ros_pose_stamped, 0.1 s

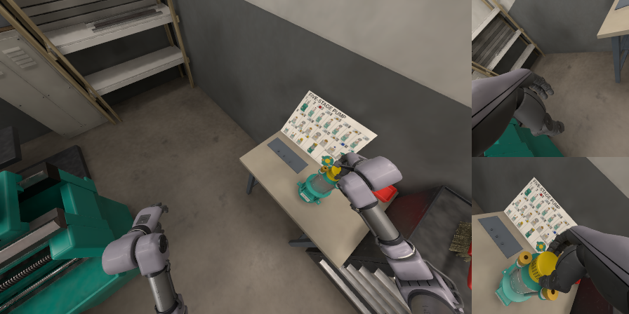R 425 -456 1066, 0 0 -100, 77 -64 0, 47, tips 14 15 124, 23 77 125, 5 77 125, -12 43 56, -28 40 51. L 347 261 984, -1 6 -100, -100 2 1, 60, tips 15 -10 125, 24 -84 126, 5 -84 125, -14 -85 122, -36 -84 109. Base. Camera 225 -10 1643, 48 -7 -87, -14 -99 0
right_pose: {position: {x: 0.4254, y: -0.4564, z: 1.0661}, orientation: {x: -0.907, y: -0.422, z: -0.001, w: 0.002}}
right_gripper: {position: 0.0471}
right_thumb: {thumb_x: 0.0135, thumb_y: 0.0153, thumb_z: 0.1243}
right_index: {index_x: 0.0232, index_y: 0.0774, index_z: 0.1252}
right_middle: {middle_x: 0.0050, middle_y: 0.0772, middle_z: 0.1246}
right_ring: {ring_x: -0.0118, ring_y: 0.0426, ring_z: 0.0557}
right_little: {little_x: -0.0278, little_y: 0.0402, little_z: 0.0506}
left_pose: {position: {x: 0.3467, y: 0.2613, z: 0.9837}, orientation: {x: -0.700, y: 0.714, z: 0.024, w: 0.015}}
left_gripper: {position: 0.0595}
left_thumb: {thumb_x: 0.0152, thumb_y: -0.0097, thumb_z: 0.1247}
left_index: {index_x: 0.0239, index_y: -0.0842, index_z: 0.1258}
left_middle: {middle_x: 0.0050, middle_y: -0.0842, middle_z: 0.1251}
left_ring: {ring_x: -0.0142, ring_y: -0.0848, ring_z: 0.1216}
left_little: {little_x: -0.0359, little_y: -0.0843, little_z: 0.1094}
base: {forward: 0.0000, left: 0.0000, turn_left: 0.000}

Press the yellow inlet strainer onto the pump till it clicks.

right_pose: {position: {x: 0.4243, y: -0.4562, z: 1.0621}, orientation: {x: -0.907, y: -0.422, z: 0.001, w: 0.005}}
right_gripper: {position: 0.0321}
right_thumb: {thumb_x: 0.0210, thumb_y: 0.0667, thumb_z: 0.1032}
right_index: {index_x: 0.0213, index_y: 0.0505, index_z: 0.1182}
right_middle: {middle_x: 0.0050, middle_y: 0.0522, middle_z: 0.1160}
right_ring: {ring_x: -0.0116, ring_y: 0.0426, ring_z: 0.0557}
right_little: {little_x: -0.0275, little_y: 0.0401, little_z: 0.0509}
left_pose: {position: {x: 0.3463, y: 0.2622, z: 0.9842}, orientation: {x: -0.700, y: 0.714, z: 0.025, w: 0.015}}
left_gripper: {position: 0.0598}
left_thumb: {thumb_x: 0.0153, thumb_y: -0.0094, thumb_z: 0.1247}
left_index: {index_x: 0.0236, index_y: -0.0844, index_z: 0.1258}
left_ring: {ring_x: -0.0144, ring_y: -0.0846, ring_z: 0.1216}
left_little: {little_x: -0.0355, little_y: -0.0844, little_z: 0.1094}
base: {forward: 0.0000, left: -0.0001, turn_left: 0.000}
